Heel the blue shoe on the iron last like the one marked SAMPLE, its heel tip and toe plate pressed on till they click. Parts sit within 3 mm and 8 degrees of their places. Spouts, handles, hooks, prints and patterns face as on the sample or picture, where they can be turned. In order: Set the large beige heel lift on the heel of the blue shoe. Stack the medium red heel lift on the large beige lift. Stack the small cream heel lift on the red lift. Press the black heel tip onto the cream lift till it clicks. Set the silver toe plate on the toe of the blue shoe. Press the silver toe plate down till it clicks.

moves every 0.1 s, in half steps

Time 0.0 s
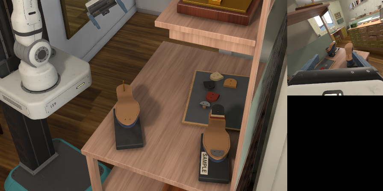C540 R464686587547516413415533460110e393613588

hold
R500506500
R500518500e500518500
R500536500e500536500
R500546500e502544502
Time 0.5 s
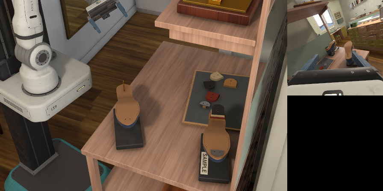C540 R464691587547516413414533460110e393617588

R500550500e505542505
R500544500e502542502
R500534500e497540495
R500520500e491534490
hold
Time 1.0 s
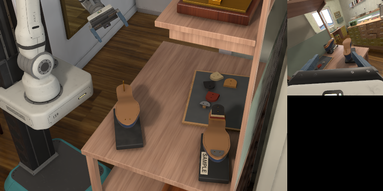C540 R464701587547516413414533460110e393627588

hold
hold
hold
hold
R509504497502504502461
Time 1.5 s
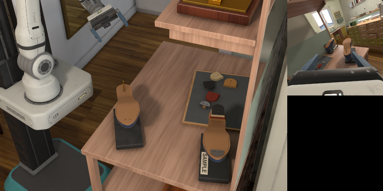C540 R464701587547516413415533460110e392628588

R523508496503508507500
R543514495506514511500
R560520492509516518500
R572524492513516522500
R578528493518514527500
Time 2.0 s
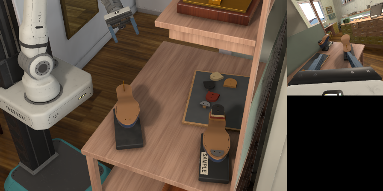C540 R477705586532527409406524474078e403630594

R578528493522508528500
R576526492522502528500
R574524494524496526500
R574526496524492526500
R571524498524488524500
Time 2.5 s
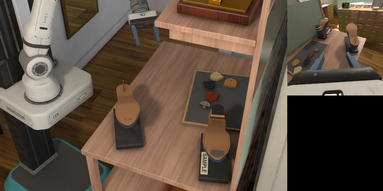C540 R500714584520554418403501477071e416634595

R571524498525484522500
R569522497525482520500
R569522497523478520500
R569522499521476518500
R569520499520474515500
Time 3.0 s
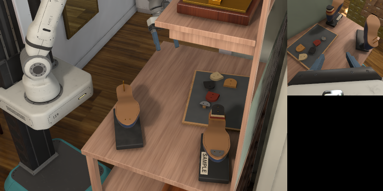C540 R519720584521574436410489458071e426637593

R569520499520472513500
R571520498518470511500
R573520498517468507500
R575520498515466505500
R575520498513464504500
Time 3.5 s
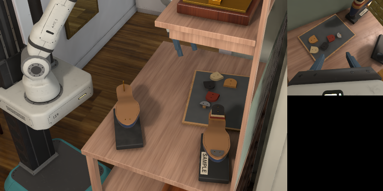C540 R539725583530585456427490432071e436642590

R578520497512464502500
R584520498511464498500
R588522496507464495500
R594524495505464493500
R598524496504466490500
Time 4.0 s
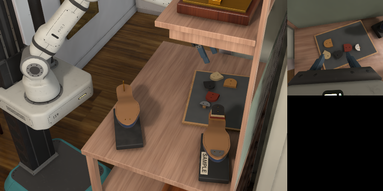C540 R564731583544586475454497411071e448651586

R596524494502470488500
R592524495500474488500
R572522496500482490500
R549520498499490492500
R526512500499494496500
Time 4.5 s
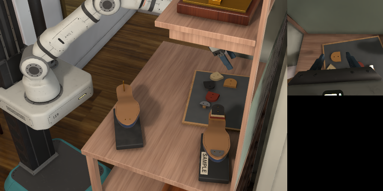C540 R582737581554582483470500405071e461663584

R512510500
hold
hold
hold
hold
hold
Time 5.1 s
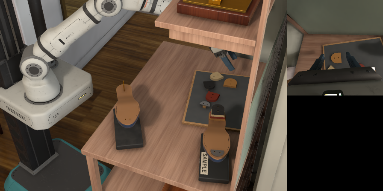C540 R584738581555582483471500404071e462665584

R500514500
R502532500
R504554499
R506566499500502498500
R504568499
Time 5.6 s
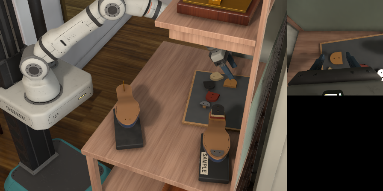C540 R585750581555582483470500405071e465669584

R502558500
R500540500
R500520500
R498508500
hold
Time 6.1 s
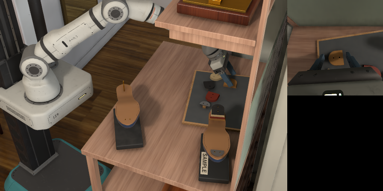C540 R585758581555582483470500405071e468673584

R500500500
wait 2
R500500500
R500504500
R500508500
R498510500
R498508500
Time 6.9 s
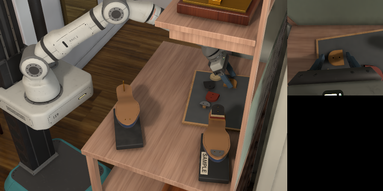C540 R585760581555582483470501405071e468673584

R500508500
R500508500
R500508500
R500508500
R500510500
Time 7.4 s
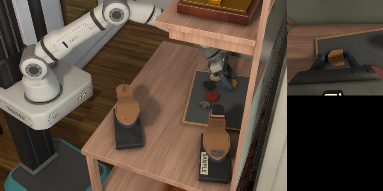C540 R585762581555582483470501405071e469674584

R500500500
hold
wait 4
R500498500
R500496500498498500460
R500496500498498500460
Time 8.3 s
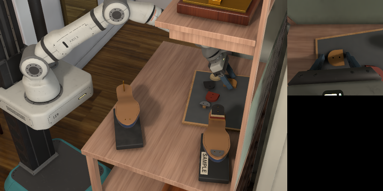C540 R585761581555582483471500404071e469674584

R498498500500500500460
R500500500500502500460
R500500500500500500460
R500500500500500500490
R500500500500500500490
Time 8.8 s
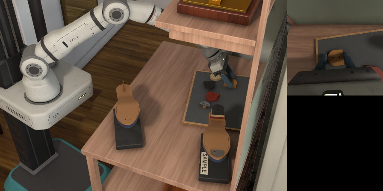C540 R585761581555582483470500404052e469674584

R500500500500500500490
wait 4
R500492500
R500482500
R498458500498498498500
R494436497497498493500
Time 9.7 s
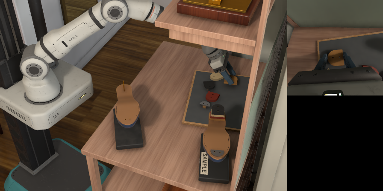C540 R585755581556581482471499404052e467672584

R477418492496496489500
R458412485492494488500
R435420477489492490500
R419436472489490490500
R410452471489488492500
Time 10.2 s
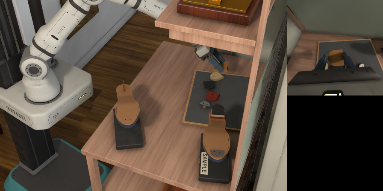C540 R572736576565574481477495403052e450652582

R406460470491486492500
R404466470493484493500
R402470467495482493500
R402472469497482493500
R403472472499482494500
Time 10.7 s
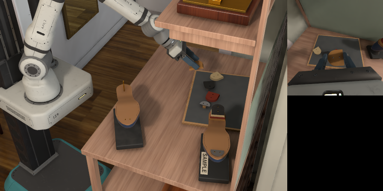C540 R545727568573567488492490401052e425636577

R401474473501482494500
R399476471501482494500
R401476471503482496500
R401476471504482501500
R399476471502484502500
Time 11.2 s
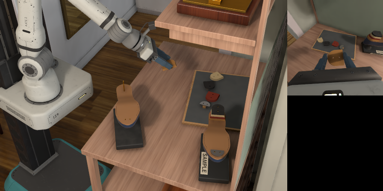C540 R515718559577564503511493401052e398628575

R399476471502488502500
R400476469501492504500
R402476467499494508500
R400476465496496510500
R400478465496500510500
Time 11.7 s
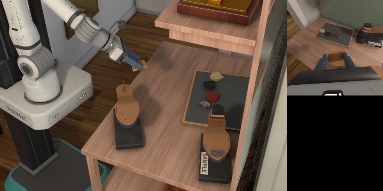C540 R487712550573568508518493402052e374627583

R399482463496506510500
R401492463496510512500
R408512466497512516500
R424530471503512519500
R455542480507506519500
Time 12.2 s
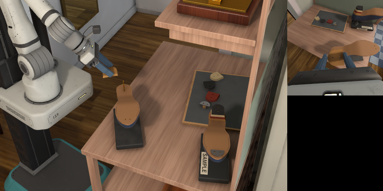C540 R463715542563577503511495401052e362631597

R483544491509500518500
R499532496508498512500
R500516498505500507500
R500506500
hold
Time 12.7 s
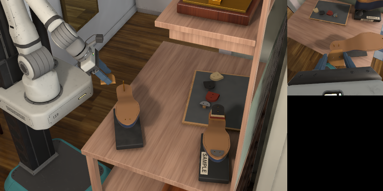C540 R462721542557582507511500401052e368629593

hold
hold
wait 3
R512498500
R528498501
R544502501
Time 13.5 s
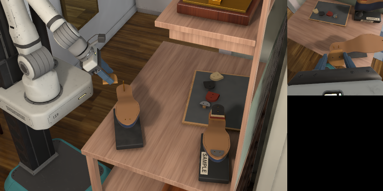C540 R464721542557582507511500401052e369629591

R552504503
R548506502
R538508502
R522510502
R506508499
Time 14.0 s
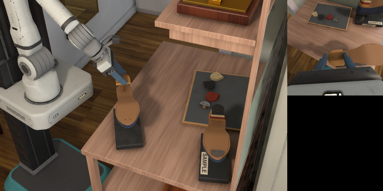C540 R476723542557582507511500401052e376627584

R500504500
hold
hold
hold
R500500500
R500502500
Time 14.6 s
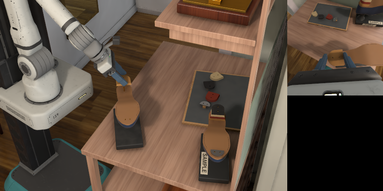C540 R476724542557582507511500401052e377627583

R500504500
R500506500
R500506500
R500506500
R500506500
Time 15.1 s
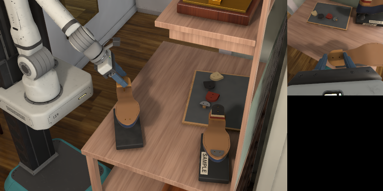C540 R476725542557582507511500401052e377627583

R500508500
R500510500
R500512500
R500512500
R500510500
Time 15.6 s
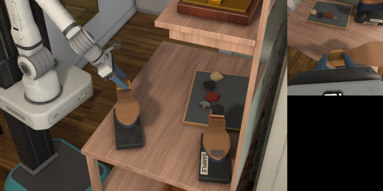C540 R476729542557582507511500401052e379627582

R500510500
R500510500
R500510500
R498512500
R498512500
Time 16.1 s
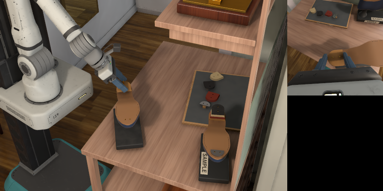C540 R475732542557582507511500401052e381627580

R500510500
R500508500
R500508500
hold
hold
R500500500500500500514
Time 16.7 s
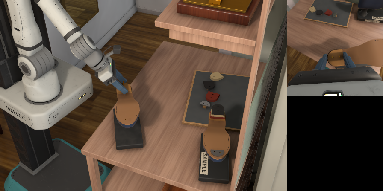C540 R476733542557582506511500401052e382627579

R500498500
R500494500
R502486500
R514474502500496498500
R531466507498492498500
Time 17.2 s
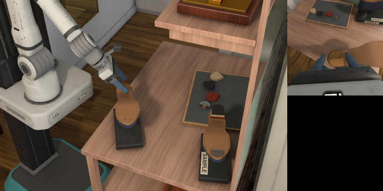C540 R477730543557582507513500401066e381627580

R561478514500482500500
R586496520502474502500
R600512521503470505500
R600518523503466505500
R598522522505466505500
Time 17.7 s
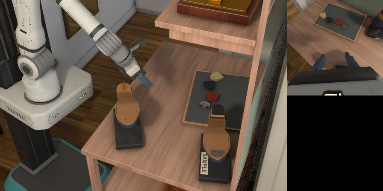C540 R499730548552583521536502407066e400628570

R598526522506466503500
R596526522504466503500
R596524522502466500500
R596526522502466498500
R596526520500466498500
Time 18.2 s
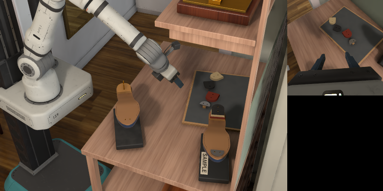C540 R522736554541584537561505421066e428639560

R596526520501466496500
R596526520501468494500
R596530520499472492500
R594534520497474491500
R588540519499476492500
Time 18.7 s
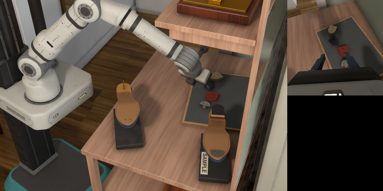C540 R551745560530582548583502445066e453657557

R577546515499482494500
R549546508499488496500
R522540504500494500500
R506526501
R502516500
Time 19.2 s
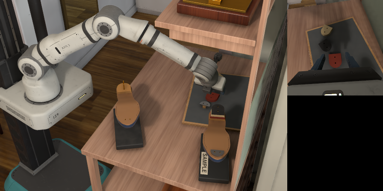C540 R563756562526582551589500454066e464672555

hold
hold
hold
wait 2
R496506497
R494512497500498500500
